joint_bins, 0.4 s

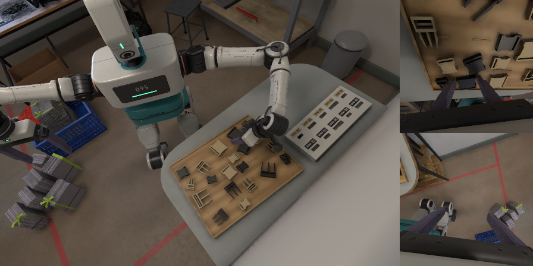R joints 154 66 -116 106 -56 115 -138, 330 -350 232, 0 0 -100, 0 -100 0, 128. L joints 107 69 -107 97 -58 102 63, 343 336 27, -41 -27 -87, 56 -83 0, 65. Torso joints 175. Base. Camera 746 157 833, -50 2 -87, 23 97 -11

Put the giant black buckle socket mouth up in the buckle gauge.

128 128 128 128 128 128 128 255 129 128 129 128 128 129 129 94 128 128 128 128
